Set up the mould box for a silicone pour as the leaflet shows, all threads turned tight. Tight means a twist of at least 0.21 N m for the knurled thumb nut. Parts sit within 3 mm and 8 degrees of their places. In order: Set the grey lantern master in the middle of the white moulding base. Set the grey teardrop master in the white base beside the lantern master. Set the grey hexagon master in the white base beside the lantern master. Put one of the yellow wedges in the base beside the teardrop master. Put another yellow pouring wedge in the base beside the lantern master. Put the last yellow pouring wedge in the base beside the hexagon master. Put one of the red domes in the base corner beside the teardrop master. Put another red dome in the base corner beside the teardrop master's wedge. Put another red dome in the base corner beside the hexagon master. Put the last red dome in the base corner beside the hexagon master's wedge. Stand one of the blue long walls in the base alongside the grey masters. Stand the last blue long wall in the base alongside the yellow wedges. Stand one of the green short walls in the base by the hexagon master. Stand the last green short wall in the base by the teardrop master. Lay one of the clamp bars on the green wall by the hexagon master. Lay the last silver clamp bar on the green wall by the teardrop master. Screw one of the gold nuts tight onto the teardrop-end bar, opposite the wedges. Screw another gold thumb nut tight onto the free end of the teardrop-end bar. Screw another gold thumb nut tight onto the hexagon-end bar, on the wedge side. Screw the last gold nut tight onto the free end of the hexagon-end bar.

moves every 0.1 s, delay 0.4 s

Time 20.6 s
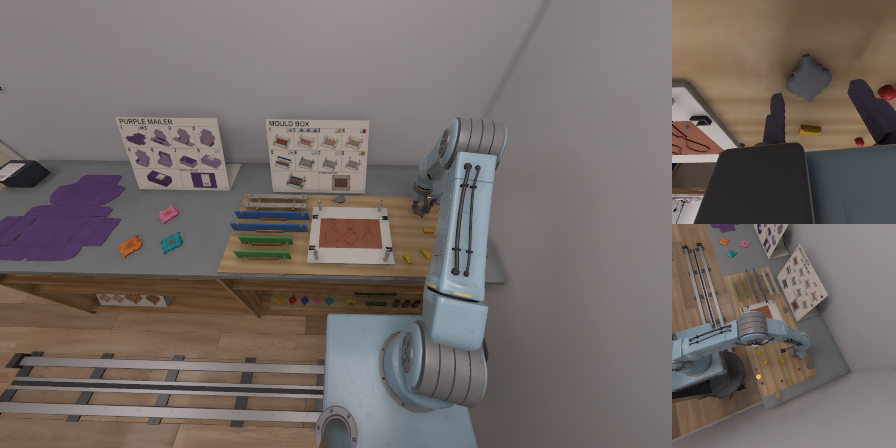C553 R583675405500600500599500514063e569565351 E501554

R501509500
R502506500
hold
hold
R500499500501499500484
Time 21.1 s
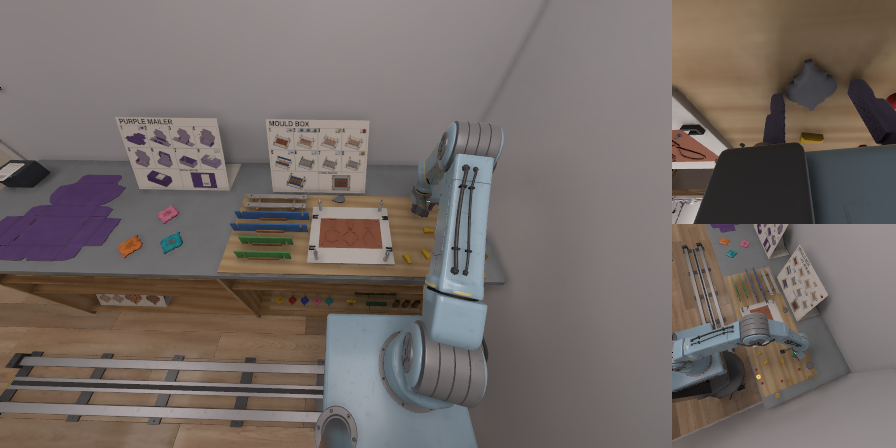C553 R583680404500600500599500514063e569568352 E501554

hold
R500500500500500500500
hold
hold
R500500500500500500494
